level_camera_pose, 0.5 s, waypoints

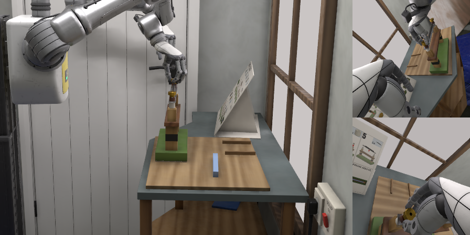R -3 353 2002, -1 100 0, 86 1 -51, 21, tips 16 32 134, 25 69 135, 7 70 135, -11 64 131. L -51 304 2268, 0 100 0, -62 0 78, 20, tips 14 -26 134, 16 -76 135, 7 -47 80, -11 -43 71. Camera 609, 0 25 97, 100 -1 0
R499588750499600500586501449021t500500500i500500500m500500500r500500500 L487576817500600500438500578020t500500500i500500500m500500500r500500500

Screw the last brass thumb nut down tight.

R499588751499600500509500400006t500515495i499491497m500495498 Lt500499500
